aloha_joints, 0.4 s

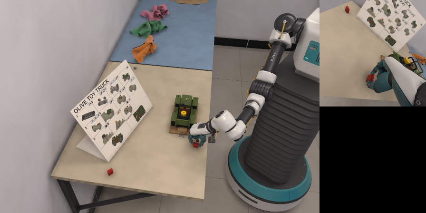R joints 46 -9 51 -43 -87 80, 617 -244 808, 0 0 -100, 26 -96 0, 10, tips 15 30 125, 15 66 126, 6 43 74, -10 40 66, -21 39 60. Torso joints 311. Base. Camera 1355 191 1877, -53 -48 -70, -66 75 -1
[0.798, -0.157, 0.897, -0.751, -1.525, 1.395, 0.10, 0.015, 0.030, 0.125, 0.015, 0.066, 0.126, 0.006, 0.043, 0.074, -0.010, 0.040, 0.066, -0.021, 0.039, 0.060, 0.311, 0.000, 0.000, 0.000]

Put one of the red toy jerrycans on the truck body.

[0.800, -0.157, 0.900, -0.750, -1.529, 1.392, 0.00, 0.016, 0.045, 0.120, 0.017, 0.051, 0.121, 0.006, 0.043, 0.070, -0.010, 0.040, 0.062, -0.020, 0.039, 0.057, 0.311, 0.000, 0.000, 0.000]
